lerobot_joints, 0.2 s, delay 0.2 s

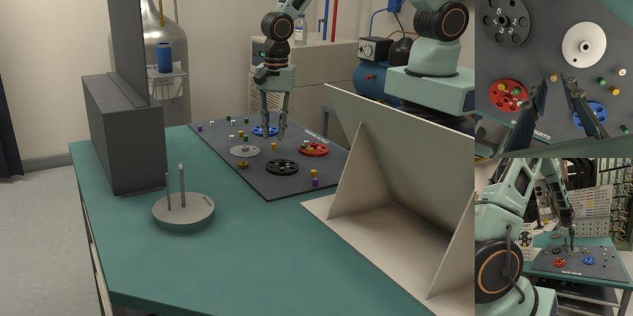R joints 11 38 2 105 -3 37 -53, 509 -87 63, -1 -1 -100, 71 -71 0, 29. Torso joints 446. Base. Camera 1083 847 470, -40 -82 -41, -90 44 0
{"j1.pos": 11.4, "j2.pos": 38.4, "j3.pos": 1.8, "j4.pos": 104.7, "j5.pos": -2.6, "j6.pos": 37.3, "j7.pos": -53.0, "grip.pos": 21, "t1.pos": 445.8, "forward.pos": 0.0, "left.pos": 0.0, "turn_left.pos": 0.0}

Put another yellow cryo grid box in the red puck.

{"j1.pos": 11.4, "j2.pos": 38.6, "j3.pos": 1.8, "j4.pos": 105.0, "j5.pos": -2.8, "j6.pos": 36.5, "j7.pos": -53.0, "grip.pos": 21, "t1.pos": 445.7, "forward.pos": 0.0, "left.pos": -0.1, "turn_left.pos": 0.0}
